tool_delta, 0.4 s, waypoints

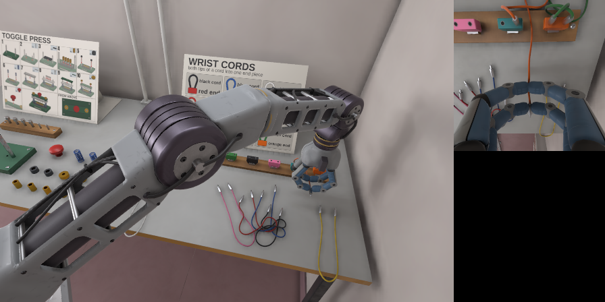R 252 555 474, -2 100 -6, 98 1 -19, 0, tips 18 -7 131, 18 5 131, -18 10 131, -18 -9 131. Camera 622, 2 67 74, 100 -3 0

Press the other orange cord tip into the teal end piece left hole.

R498500474500500500500t500515489i500477483m500476483r500524483
